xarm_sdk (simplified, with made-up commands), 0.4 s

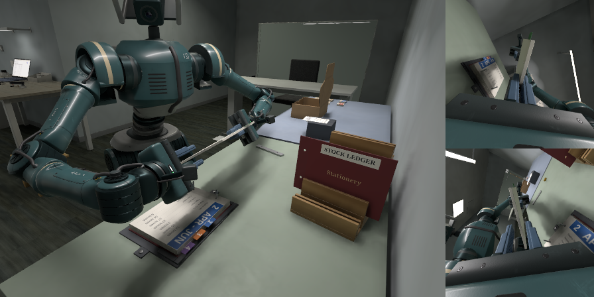R 449 -183 175, -31 95 -7, 57 12 -81, 26. L 383 20 161, 31 -95 7, -57 -13 81, 5. Base. Camera 849 -502 410, -64 66 -39, 72 70 1
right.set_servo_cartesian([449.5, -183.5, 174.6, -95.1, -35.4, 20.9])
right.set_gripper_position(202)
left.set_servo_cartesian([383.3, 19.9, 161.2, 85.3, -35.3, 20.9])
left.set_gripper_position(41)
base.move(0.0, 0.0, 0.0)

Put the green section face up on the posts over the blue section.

right.set_servo_cartesian([438.4, -148.3, 172.1, -95.0, -35.4, 20.9])
left.set_servo_cartesian([383.4, 20.0, 161.5, 85.0, -35.3, 21.1])
left.set_gripper_position(2)
